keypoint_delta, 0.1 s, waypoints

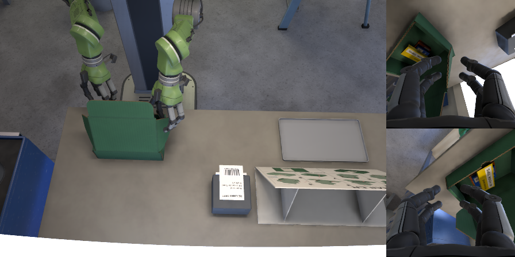R -318 947 596, -5 95 -30, 82 -13 -56, 37, tips 18 -27 146, 18 27 146, -18 27 146, -18 -26 146. L -95 910 485, -15 90 -41, 73 -18 -65, 37, tips 18 27 147, 18 -26 147, -18 -27 146, -18 26 147. Base. Camera 1898, 0 89 45, 100 0 0

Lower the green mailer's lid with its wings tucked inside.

R494499505493498493508499500t500500500i500499500m500500500r500500500 L500500500498501503504500497t500501500i500500500m500500500r500500500 B500500500
